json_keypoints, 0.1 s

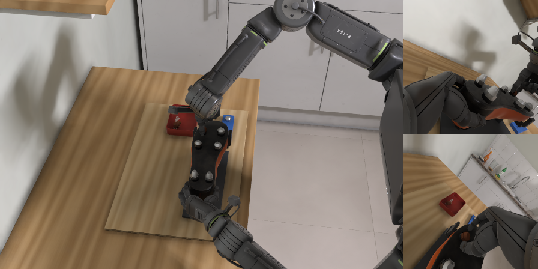R 556 -235 157, -1 0 -100, 5 -100 0, 16, tips 12 19 104, 13 59 106, 5 36 62, -8 34 55, -18 33 50. L 532 -58 107, -1 -97 -26, -100 1 0, 59, tips 12 -4 105, 17 -77 106, 3 -76 106, -11 -74 102, -23 -73 92. Base. Camera 408 816 1118, 10 -72 -68, -99 -14 0
{"right": {"points": [556.6, -234.8, 276.7, 555.1, -217.1, 156.7, 556.8, -252.7, 156.7], "thumb": [12.1, 19.5, 104.4], "index": [13.2, 59.0, 105.6], "middle": [5.3, 36.3, 62.2], "ring": [-8.3, 34.2, 54.9], "little": [-17.9, 33.2, 49.9]}, "left": {"points": [533.1, 58.2, 138.0, 492.7, -57.5, 107.0, 572.1, -58.0, 107.0], "thumb": [12.5, -4.3, 104.5], "index": [17.1, -76.6, 106.0], "middle": [3.0, -75.9, 105.5], "ring": [-10.9, -74.2, 102.1], "little": [-23.2, -72.7, 92.4]}, "base": [0.0, 0.0, 0.000]}

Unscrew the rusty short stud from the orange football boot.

{"right": {"points": [556.2, -235.3, 271.4, 554.8, -217.4, 151.4, 556.5, -253.2, 151.4], "thumb": [12.2, 19.3, 104.3], "index": [13.4, 59.6, 105.6], "middle": [5.2, 36.6, 61.7], "ring": [-8.3, 34.2, 55.1], "little": [-17.3, 33.3, 49.4]}, "left": {"points": [533.2, 57.9, 137.9, 500.3, -57.9, 106.9, 564.6, -58.3, 106.9], "thumb": [13.0, -34.5, 99.6], "index": [16.7, -60.5, 105.9], "middle": [3.3, -66.6, 104.6], "ring": [-9.7, -69.1, 101.5], "little": [-23.6, -73.7, 91.6]}, "base": [-0.2, -0.1, 0.000]}
